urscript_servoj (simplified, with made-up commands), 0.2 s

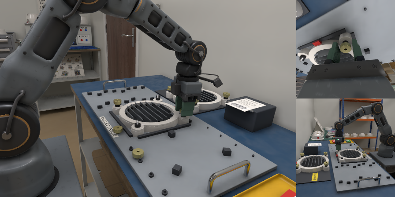R joints -2 26 95 0 60 13, 534 13 862, -2 0 -100, -20 -98 0, 35. Torso joints 361. Base. Camera 132 -475 1129, 45 82 -35, 88 -47 3
servoj([-0.0263, 0.4539, 1.6513, 0.0055, 1.0520, 0.2249])
rq_move(160)
set_torso([0.361])
set_base([0.000, 0.000, 0.0000])

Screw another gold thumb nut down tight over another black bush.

servoj([-0.0267, 0.4565, 1.6471, 0.0048, 1.0585, -0.2630])
set_base([0.000, 0.000, 0.0002])
